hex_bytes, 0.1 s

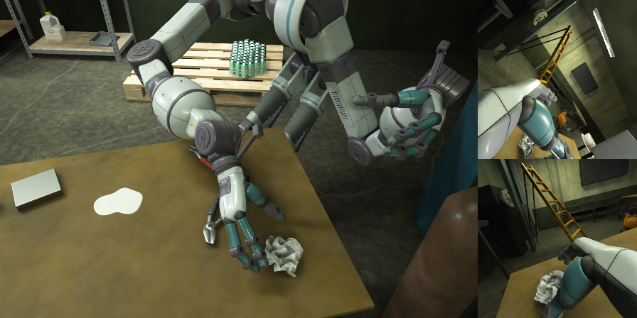R 55 622 456, 63 70 -33, -37 -11 -92, 119, tips 21 -14 152, 30 130 154, 6 130 154. L 259 393 557, -98 1 -18, -18 -3 98, 119, tips 21 13 152, 30 -130 154, 6 -130 154. Camera 675, -1 66 75, 100 2 0

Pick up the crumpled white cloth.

80380F8878008008000008008008008008008008008008008008007FF800800800000800800800800800800800800800
